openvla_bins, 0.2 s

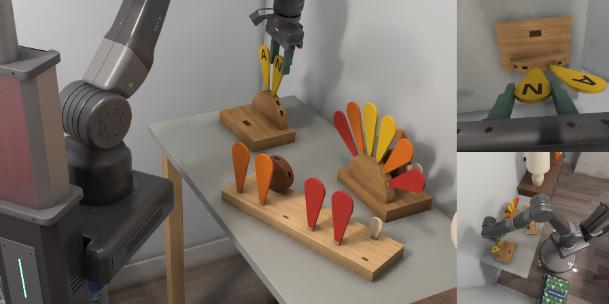R 135 -231 1822, -8 79 61, -45 -58 68, 50. Base. Camera 934, 1 -86 -51

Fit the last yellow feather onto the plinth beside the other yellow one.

128 128 128 129 129 127 152 128 128 128
